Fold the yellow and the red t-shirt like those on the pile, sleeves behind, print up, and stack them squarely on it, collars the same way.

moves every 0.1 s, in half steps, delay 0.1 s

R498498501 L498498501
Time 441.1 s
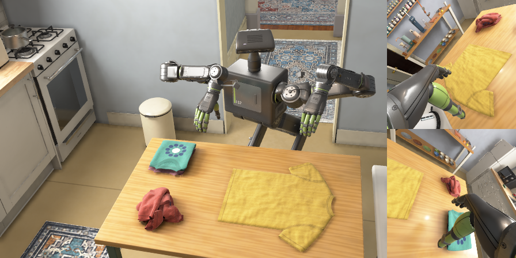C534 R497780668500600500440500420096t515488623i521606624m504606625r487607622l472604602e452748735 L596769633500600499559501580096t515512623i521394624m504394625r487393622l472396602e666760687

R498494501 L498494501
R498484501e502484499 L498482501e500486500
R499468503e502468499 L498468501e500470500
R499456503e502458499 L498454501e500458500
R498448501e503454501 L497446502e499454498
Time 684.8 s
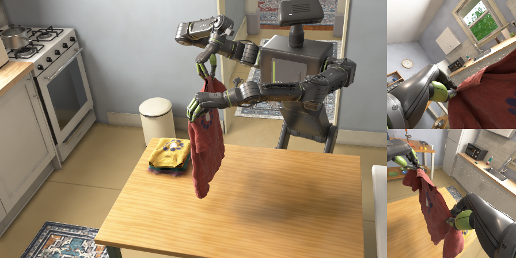C534 R498720656512594468406500465000t514541625i521552626m504551625r488547622l472549609e476704739 L479720590436577497577564503000t512461625i521451625m502452626r488453622l473451610e594719622

R501548497 L502546496
R523548491500498500500 L524550489
R535548488 L537550487
R538546488497498499500 L541546489
R538544488497498499500e499504484 L540542492e549520469
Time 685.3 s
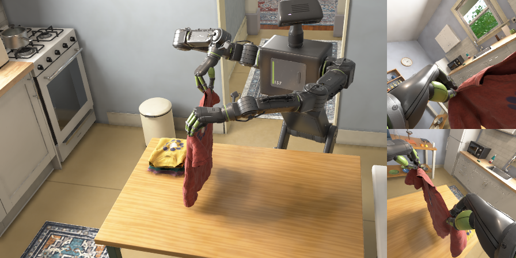C534 R498734655513594468407500463000t514541625i521552626m504551625r488547622l472549609e474711740 L479734588436577497577564504000t512461625i521451625m502452626r488453622l473451610e597727617

R542540491499498498500 L543540492
R546536490499498498500 L546538490
R549536486500496500500 L551536487
R550534485498496501500 L553536486500500500500
R553534486 L553534486
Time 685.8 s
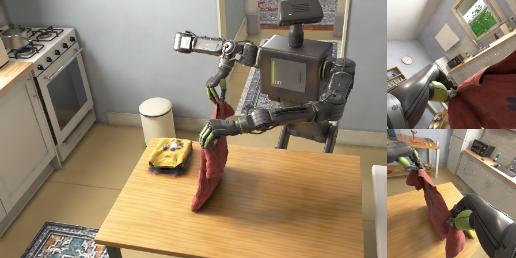C534 R510745651514593467408500461000t514541625i521552626m504551625r488547622l472549609e474711732 L490746585436577497577564504000t512461625i521451625m502452626r488453622l473451610e611733609

R551534487499498498500 L553536488
R550536488499498498500e513498455 L550534488
R550536488497496499500 L550536488
R548536489 L548536489e542526493
R548538489 L547536487
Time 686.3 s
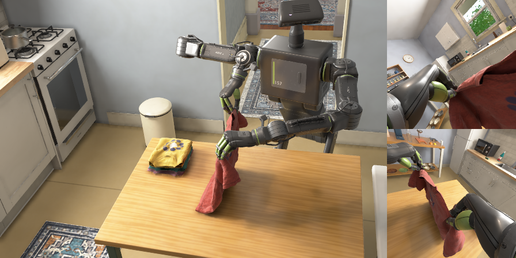C534 R523756647515593466409500459000t514541625i521552626m504551625r488547622l472549609e477711719 L504756581436577497576564504000t512461625i521451625m502452626r488453622l473451610e625741605

R545540488499498498500 L545540488
R543540488499496498500 L544540490500500500500
R542540491 L542538491
R543540492498498501500 L544540490
R544540490497498499500 L544540490
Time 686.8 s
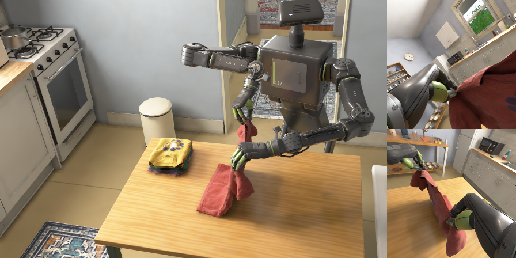C534 R535767643517592465410500457000t514541625i521552626m504551625r488547622l472549609e483714704 L516768577436577497576564504000t512461625i521451625m502452626r488453622l473451610e636750605

R543540488499498498500 L544540490
R541540489499498498500e527520455 L542540491
R542540491499496498500e531516457 L541540489
R542540491 L541540489
R540540492497498499500 L542540491
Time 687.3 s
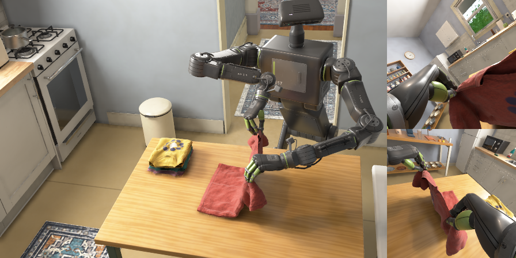C534 R547779639518592465411500454000t514541625i521551626m504551625r488547622l472549609e491720690 L528780573436577497576564504000t512461625i521451625m502452626r488453622l473451610e645759607

R540540492497498499500 L542540491e525526512
R542540491 L542540491498500501500e522524511
R542542491500498500500 L541540489
R538538491499496498500 L538536491
R522522497 L521522495
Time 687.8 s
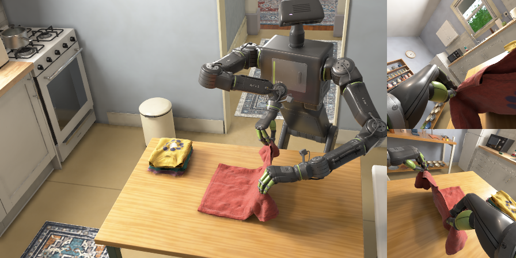C534 R559791636519591464412500453000t514541625i521551626m504551625r488547622l472549609e501728679 L540792570435576497576565504000t512461625i521451625m502452626r488453622l473451610e653767610

L506506501
hold
hold
hold
R501498502
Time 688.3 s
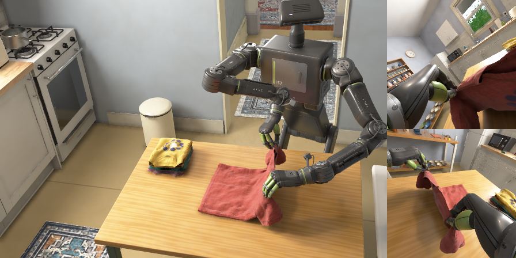C534 R562794635520591464412500452000t514541625i521551626m504551625r488547622l472549609e503731677 L542795569435576497576565504000t512461625i521451625m502452626r488453622l473451610e654769612

hold
hold
R499498503 L499496503
hold
hold
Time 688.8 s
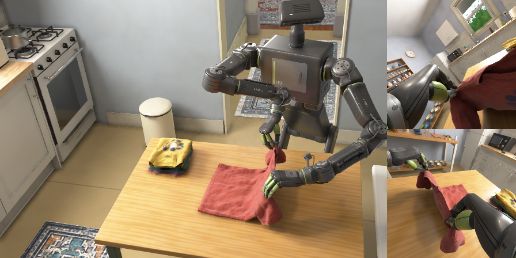C534 R562794635520591464412500452000t514541625i521551626m504551625r488547622l472549609e503731677 L543795569435576497576565504000t512461625i521451625m502452626r488453622l473451610e654769612

hold
hold
hold
hold
hold
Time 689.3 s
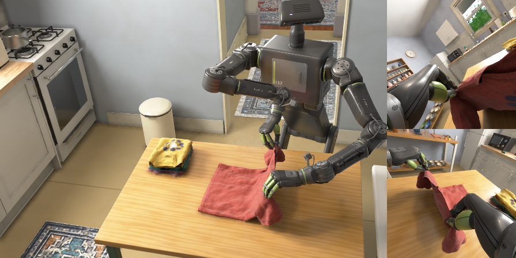C534 R562794635520591464412500452000t514541625i521551626m504551625r488547622l472549609e503731677 L543795569435576497576565504000t512461625i521451625m502452626r488453622l473451610e654769612

hold
hold
hold
hold
hold
hold
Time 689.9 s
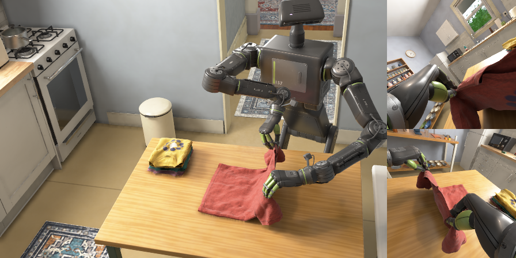C534 R562794635520591464412500452000t514541625i521551626m504551625r488547622l472549609e503731677 L543795569435576497576565504000t512461625i521451625m502452626r488453622l473451610e654769612

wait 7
R518518498 L518516498
R536536492497498499500 L535534491
R544542490e535552476 L544542487e507516507
R541540489497498499500e530560484 L543540488e513520513
R540542492497496499500e527570489 L540540492
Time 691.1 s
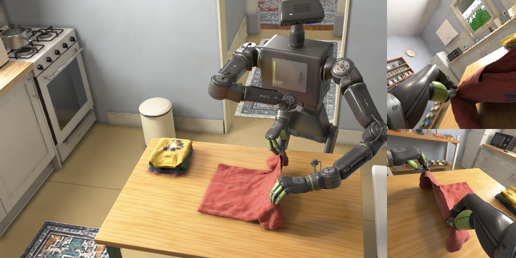C534 R570802632521591463413500451000t514541625i521551626m504551625r488547622l472549609e509737673 L550802566435576497576565504000t512461625i521451625m502452626r488453622l473451610e657772614

R540540492e530580494 L539540493
R542538491499498498500e530580499 L539536490e504526517
R542542491499496498500e532582505 L544542490e501530519
R542540491e533578509 L544540490
R542540491497498499500e535574512 L543538488
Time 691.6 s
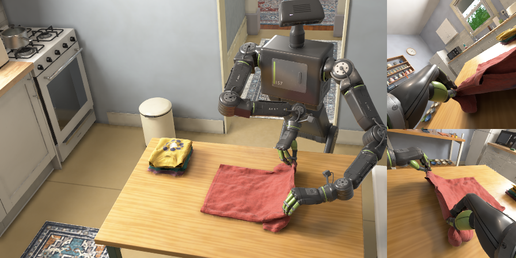C534 R581814629523590463414500448000t514541625i521551626m504551625r488547622l472549609e517758672 L562815563435576497576565504000t512461625i521451625m502452626r488453622l473451610e660779618

R544540490497498499500e540572516 L541540489497498499500
R542538491497496499500e540568519 L541536489e493520512
R542538491e542566522 L544538490
R542536491496498498500e545560523 L542538491
R535530491e539548522 L535528491
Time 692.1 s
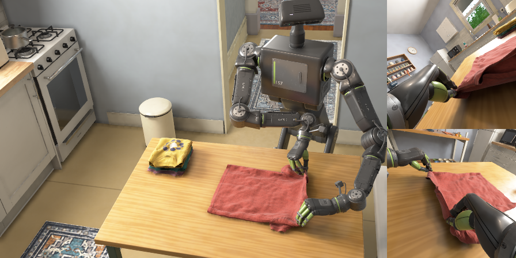C534 R593825625524590462416500446000t514541625i521551626m504551625r488547622l472549609e529778676 L574826560436576496576565504000t512461625i521451625m502452626r488453622l473451610e660784621

R525520495499498498500e530536519 L524518493
R512508499e515518511 L511508498
Re505506504
R499498503
L499496503
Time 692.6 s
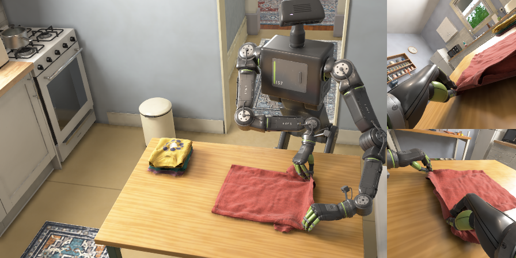C534 R598829624525589462416500446000t514541625i521551626m504551625r488547622l472549609e535786680 L578830558436576496576565504000t512461625i521451625m502452626r488453622l473451610e658784621

hold
hold
hold
R498498504
hold
hold
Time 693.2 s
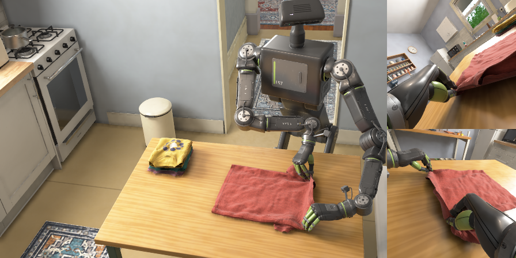C534 R598829624525589462416500446000t514541625i521551626m504551625r488547622l472549609e535786680 L579830558436576496576564504000t512461625i521451625m502452626r488453622l473451610e658784621

hold
R499500503t504526488i499484493m500494497r499502500l499502500 Lt506472488i498514494m503507496r500498500l499498500
Rt503510495i500499499m500504499r499510501l498509501e506510508 L499496503t504487494i499502498m502498498r499489502l498491501
R501502504t502490499i501511500m500510500r499519500l498517501 L499494503t502505499i499488501m502491498r500486501l498484501
R501504504t502482500i501516499m501514500r500516500l500517500e505516511 L499494503t501512499i498483501m500486499r500484501l500481500
R501502502t501480501i501516499m500515501r501511499e508518512 L501496502t502515500i498484500m501487499r501492499l501488499
R502500503t500488501i500510499r501510499l501507499e510516510 L504496502i499490499m500489500r500493499
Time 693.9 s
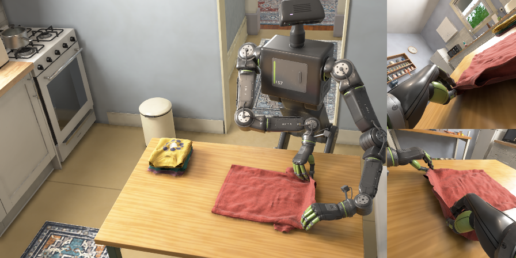C534 R598830624525589462416500446011t515535624i521560626m504560625r487562622l471564610e535789682 L579830558436576496576564504006t515464624i521442626m504443625r487439623l471436610e658784621

R505498504t500497500i500503500m500505501r500506500l501505499e511512509 L507496503t500504500i500497499m500495500
R509498503m500501500e514510507 L508496502t500500501l501499500
R512498504r500500501e514502500 L513494501
R513498505e512494492 L517494500
R515496504 L520492501
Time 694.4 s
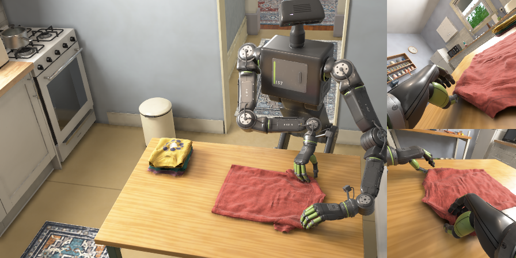C534 R600830625525589462416500446031t515524624i521570625m504570625r487571622l472572609e538792685 L581829558436576496576564504026t515474624i521433625m504433625r487433622l473430610e660784621

R512492504 L520490501
R511484505 L520484501
R509474506 L517478500
R501462504 L513466501
R493452505 L508458502
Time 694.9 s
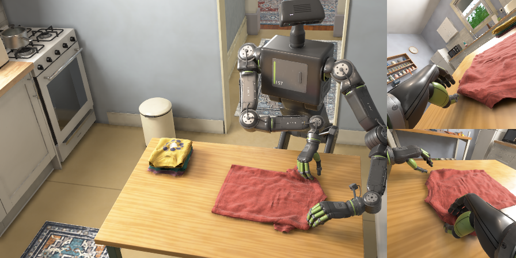C534 R604826625525589462416500446031t515524624i521569625m504570625r488570622l472572609e541790683 L587826557436576496576564504025t515474625i521433625m504433625r487433622l473430610e665782622

R485442503e489478483 L504448502
R477434501e483474482 L501442504500502500500
R467432498e475474485 L498440504
R463436499 L495444503
R474460501 L496466505
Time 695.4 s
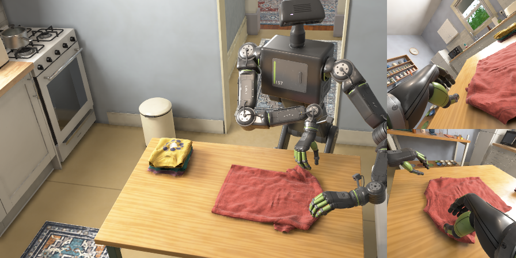C534 R599811625525589462416500446031t515524624i521569625m504570625r488570622l472572609e536785679 L588813557436576497576564504025t515473625i521433625m504433625r487433622l473430610e671777621

R491486501
hold
hold
R492492506501498502500t500495500i500505500m500505500r500505500l500505500 L488498503498500494500t500506500i500494501m500494501r500494500l500494500
R480486506503494505500 L476498504495500486500
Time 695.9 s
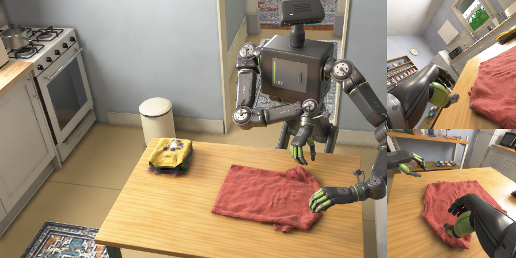C534 R596807625525589462416500446031t515524624i521569625m504570625r488570622l472572609e534783679 L587809557436576497576564504025t515473625i521433625m504433625r487433622l473430610e672776621

R468482507506492505500e467474491 L462498504493502478500i500495500
R460478508509490506500e454460486 L455502504491504472500m500498500r500498500
R458476509509488506500e449454486 L455504504490504471500
R456478510509488506500e450452491 L457506505490502471500
R456482510507490507500e449450496 L460506505490502471500
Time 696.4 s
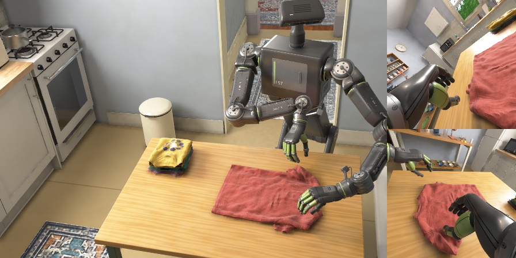C534 R587802627523592470421500439040t515519624i521574625m504575625r488575622l472577609e524776677 L578811557453588492588547498037t515479625i521427625m504427626r487426622l473424610e668771616

R454486510507490507500e450450501 L463508506488502472500
R451492509510488508500e447450504 L466510504490502475500
R449494511510488508500e448452509 L469512504491502480500
R446496510508488509500e448462516 L472514505493502483500
R444496509508488509500 L473516506493504486500
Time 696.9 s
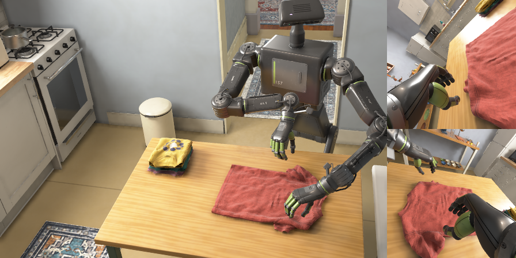C534 R574800629519596480428500431040t515519624i521574625m504575625r488575622l472577609e509762677 L569814556475596484597524493037t515479625i521427625m504427626r487426622l473424610e659765611

R442498511507490507500 L475520505494504487500
R442498511507490507500 L476520504495502489500
R441496509507488510500 L479522505495502489500
R445496508507488510500 L483522504495502489500
R451498509507490507500e466480528 L489520505494502492500
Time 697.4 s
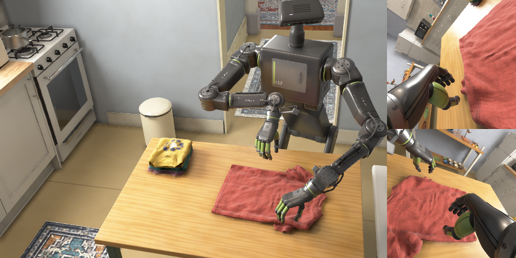C534 R557799631513599489436500423040t515519624i521574625m504575625r488575622l472577609e496757685 L563820557487597479599511489037t515479625i521427625m504427626r487426622l473424610e650765609

R457498508506492505500e469480526 L493520505495502493500
R458500507505494507500 L499520503
R461502507505494507500 L499520503499500498500
R464502508505494507500 L499520503
R466504506505494507500 L499520503
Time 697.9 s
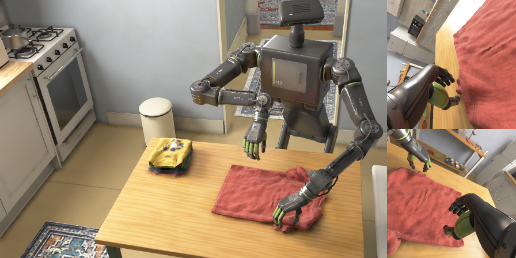C534 R545800633507600495442500418040t515519624i521574625m504575625r488575622l472577609e488753693 L561827557492597477599505488037t515479625i521427625m504427626r487426622l473424610e646767610

R468506507503494508500 L499518503
R472506505503496508500 L499518503
R479504505503496505500 L499514503
R486502505502496503500 L499510503
hold
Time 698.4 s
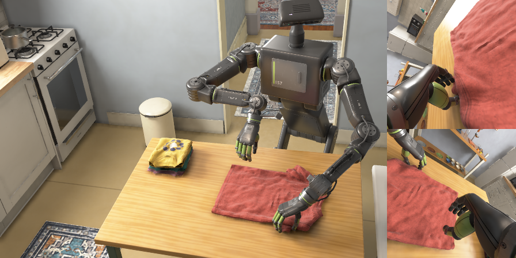C534 R537802634501600499447500415040t515519624i521574625m504575625r488575622l472577609e484751697 L561832557492597477599505488037t515479625i521427625m504427626r487426622l473424610e645770611

hold
R499498503
hold
Lt500493500i500505500m500506500r500505500l500503500
L499498503
Li500505500m500506500r500505500l500504500
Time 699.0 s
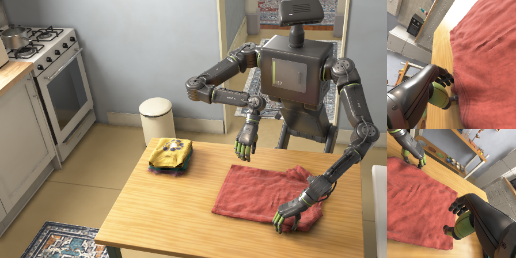C534 R536802634500600500447500415040t515519624i521574625m504575625r488575622l472577609e484751698 L561833557492597477599505488032t515476625i521429625m504430626r487429622l473426610e644770611

Lt500494500i500505500m500506500r500505500l500504500
Lt500495500i500505500m500506500r500505500l500504500
Lt500495500i500505500m500506500r500505500l500505500
Lt500495500i500505500m500506500r500506500l500505500
Lt500495500i500505500m500506500r500505500l500506500
